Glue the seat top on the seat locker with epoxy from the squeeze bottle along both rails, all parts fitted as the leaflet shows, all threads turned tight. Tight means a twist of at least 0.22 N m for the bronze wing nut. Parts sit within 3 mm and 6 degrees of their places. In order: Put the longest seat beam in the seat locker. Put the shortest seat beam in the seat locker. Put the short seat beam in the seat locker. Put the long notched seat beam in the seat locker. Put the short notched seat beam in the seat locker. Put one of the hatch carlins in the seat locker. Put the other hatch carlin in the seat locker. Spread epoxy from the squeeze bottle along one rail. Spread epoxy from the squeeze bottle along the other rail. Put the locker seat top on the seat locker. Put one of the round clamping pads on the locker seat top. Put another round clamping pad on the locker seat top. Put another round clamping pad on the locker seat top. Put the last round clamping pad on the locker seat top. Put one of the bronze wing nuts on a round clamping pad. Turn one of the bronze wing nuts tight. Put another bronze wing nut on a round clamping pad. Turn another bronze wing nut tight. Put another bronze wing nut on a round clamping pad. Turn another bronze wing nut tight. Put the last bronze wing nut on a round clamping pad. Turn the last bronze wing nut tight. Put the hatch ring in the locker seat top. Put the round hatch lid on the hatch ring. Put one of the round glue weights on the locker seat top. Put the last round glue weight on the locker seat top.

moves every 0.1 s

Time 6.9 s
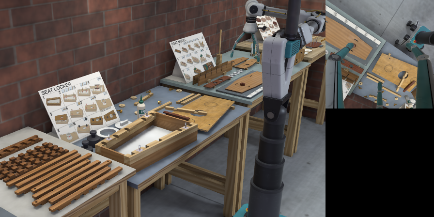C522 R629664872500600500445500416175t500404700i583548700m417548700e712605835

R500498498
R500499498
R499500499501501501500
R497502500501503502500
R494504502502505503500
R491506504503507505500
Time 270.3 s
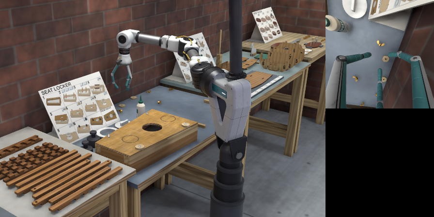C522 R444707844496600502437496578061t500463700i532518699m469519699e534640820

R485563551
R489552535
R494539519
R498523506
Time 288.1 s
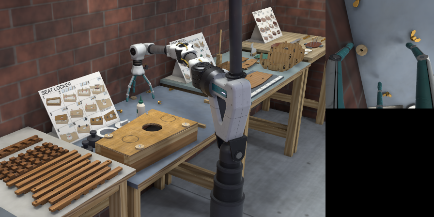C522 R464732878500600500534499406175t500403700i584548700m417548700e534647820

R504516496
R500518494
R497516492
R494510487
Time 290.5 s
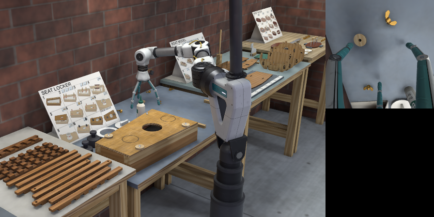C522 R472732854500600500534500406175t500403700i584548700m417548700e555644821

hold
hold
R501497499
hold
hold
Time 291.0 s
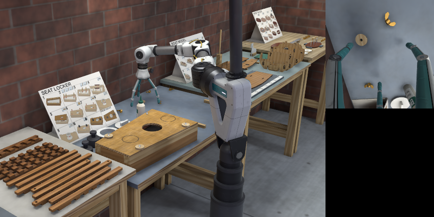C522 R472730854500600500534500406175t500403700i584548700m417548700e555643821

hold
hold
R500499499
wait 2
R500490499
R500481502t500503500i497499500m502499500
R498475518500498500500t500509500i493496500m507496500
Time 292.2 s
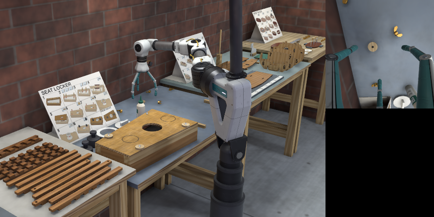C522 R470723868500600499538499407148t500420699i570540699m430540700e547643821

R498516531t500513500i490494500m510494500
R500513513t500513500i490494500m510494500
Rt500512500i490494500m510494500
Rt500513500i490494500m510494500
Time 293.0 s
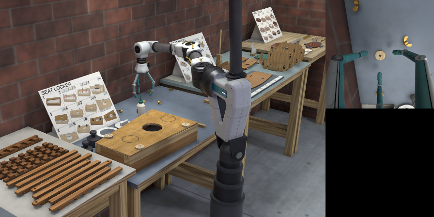C522 R469728876500600500540500409085t500454699i544525699m456525700e542645821

Rt500505500i490494500m510494500
Rt500504500i496498500m504498500
Ri496498500m505498500
Rt500507499i492495499m508496499
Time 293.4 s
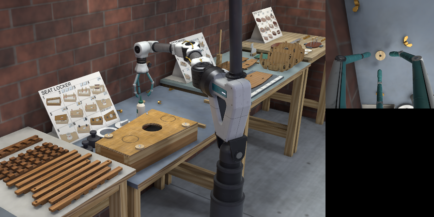C522 R469728877500600500540500409067t500462699i535520700m465520700e542645821

R502502498t500501500i497498500m503498500
R502507498t500507499i492495498m508495498
R502514498500499500500t500499501i501501501m499500501
R502520498t500499501i501501501m499501501
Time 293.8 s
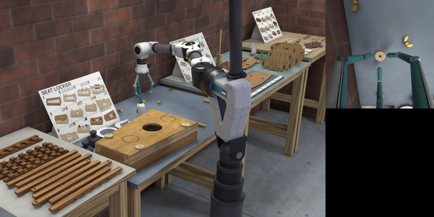C522 R469730877500600500541500409051t500468699i528516698m472516699e542646821

R502522498
R502520498
R502517498
R501513498
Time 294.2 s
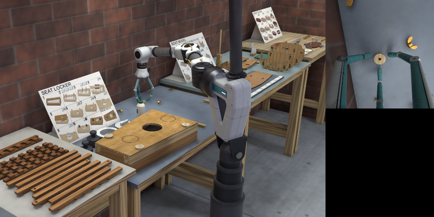C522 R470737876500600500541500409057t500465700i530518700m470518700e541648821

R501509498
hold
hold
hold
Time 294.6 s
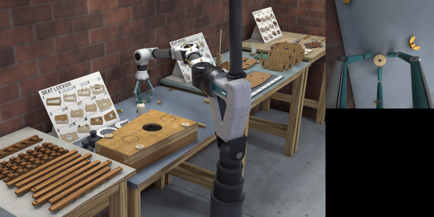C522 R470739876500600500541500409057t500465700i530517700m470518700e541649821

Rt500502500i498499500m502499500
Rt500506500i496497500m505497500
hold
Rt500506500i495497500m505497500
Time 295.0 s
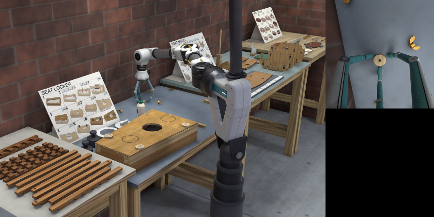C522 R470739876500600500541500409048t500471700i527515700m473515700e541649821

Rt500506500i495498500m505497500
Rt500506500i495498500m505497500
Rt500506500i495497500m505497500
Rt500506500i496497500m505497500
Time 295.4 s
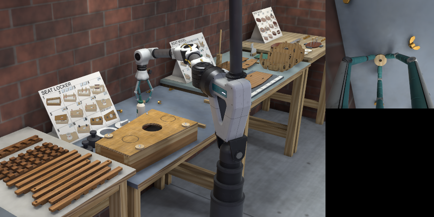C522 R470739876500600500541500409036t500478700i523513700m478513700e541649821

Rt500506500i495497500m505497500
Rt500503499i496498499m503498499
Rt500506497i492495497m508495497
hold
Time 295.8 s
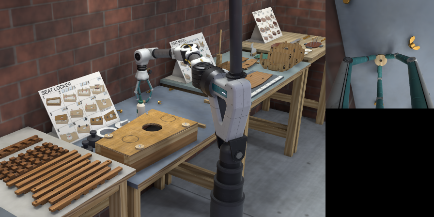C522 R470739876500600500541500409033t500480699i522513699m480512699e540649821

Ri492495498m507496498
Rt500505499m507497498
hold
hold
R501491498
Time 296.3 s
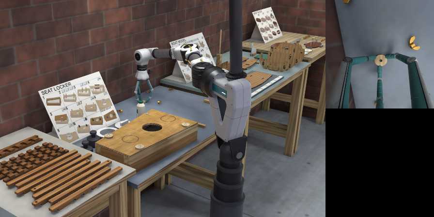C522 R470739876500600500541500409033t500480699i522513699m480512699e540649821

R501481498
R501465493e499493501
R502451485e507488501
R503438473499500500500e513482501
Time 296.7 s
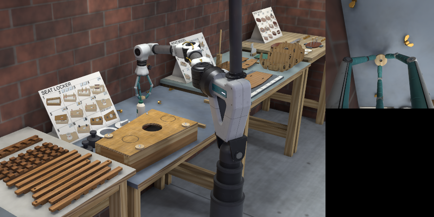C522 R470729874500600500541500409033t500480699i522513700m480512699e543646821

R504429464e520476499
R505425455499500499500e520475498
R504425449e519476497
R505431441e519479497
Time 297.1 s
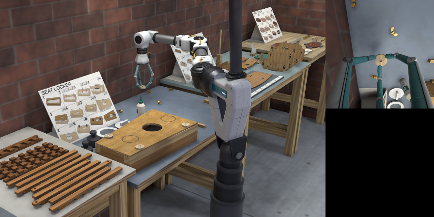C522 R471707861500600500541500409033t500480699i522513700m480512699e551638821

R505439434e518483497
R506451425
R506463419
R507476414e514494497
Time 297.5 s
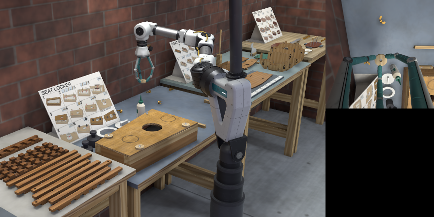C522 R472692839500600500541500409033t500480699i523513700m480512699e559632820

R507487411t500504499m507498498e510498498
R507494409e505503500
R507497409498500499500
R507499408
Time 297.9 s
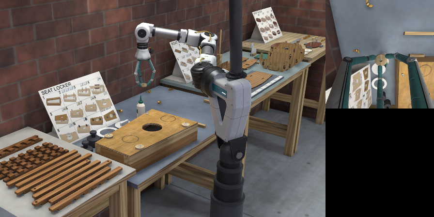C522 R474690812500600500541500409033t500480699i523513700m480512699e563632819

R507501408e487501502
R506503408e481503503
R507507410e474504503
R506517418e471505503
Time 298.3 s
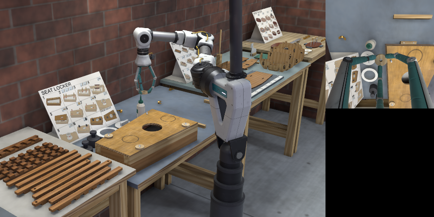C522 R476692784501600500541500409033t500480699i523513700m480512699e558632820

R506526428e470505502
R505531447i491496497m506497498e478505502
R504530466
R503521482
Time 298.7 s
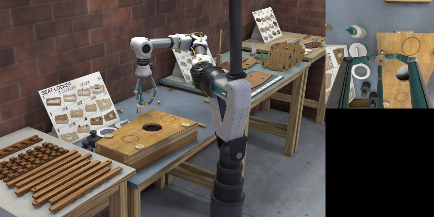C522 R477701768501600499541499409033t500480699i522513699m480512699e549633820

R502512492
hold
R501501499499500500500
R501499499
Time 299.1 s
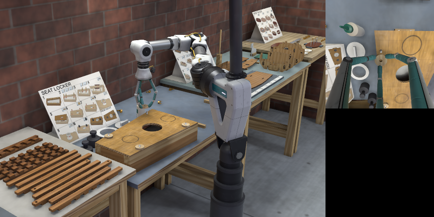C522 R477703767501600499541498409033t500480699i522513699m480512699e548633820

hold
R502499500
R505503503500500501500
R508507506
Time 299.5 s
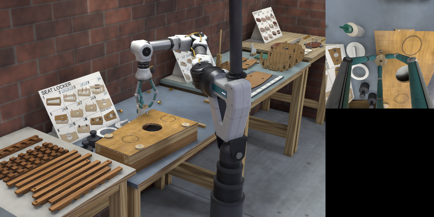C522 R478704767501600498541498409033t500480699i522513699m480512699e549633820

R510510508501500502500
R510511507
R508511505
R505510503
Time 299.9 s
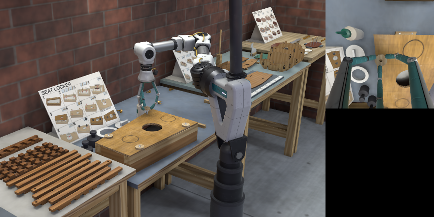C522 R480707770500600499541499409033t500480699i522513699m480512699e554632820

hold
R501503500
hold
hold
hold
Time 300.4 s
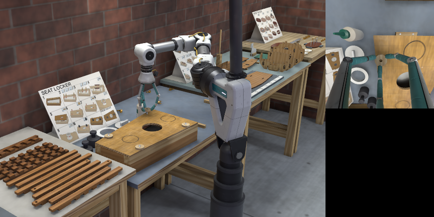C522 R480709770500600499541499409033t500480699i522513699m480512699e555632820

R501499499
R501501499
R501504499
R501506499
R501506499
